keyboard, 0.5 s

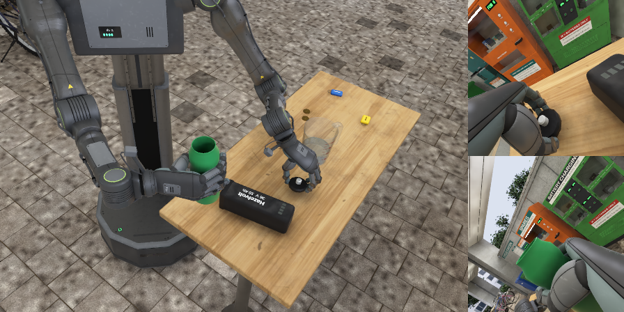R -2 699 696, 61 0 80, 80 0 -61, 19, tips 18 34 145, 25 74 147, 5 67 147, -14 74 143, -32 105 129. L 279 1004 881, 0 100 0, -92 0 38, 53, tips 18 -22 148, 25 -94 149, 5 -92 149, -15 -85 145, -33 -87 130. Camera 1042, 5 71 70, 100 -6 0

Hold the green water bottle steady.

R> x15 L> f7 x15
